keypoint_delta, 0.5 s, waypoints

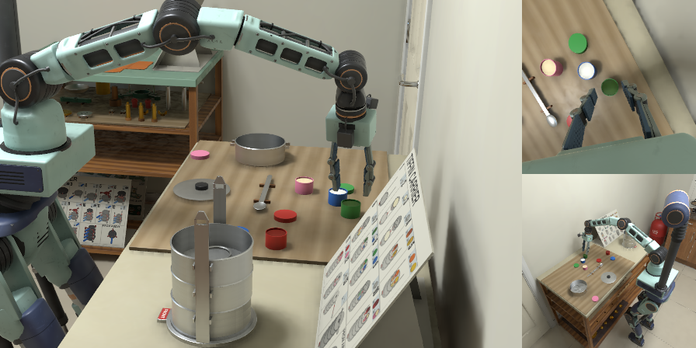R 213 612 1543, 10 96 25, 93 1 -38, 57. Base. Camera 1552, 1 36 93, 100 -2 0

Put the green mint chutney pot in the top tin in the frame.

R500540499500501499500501499 B500500500
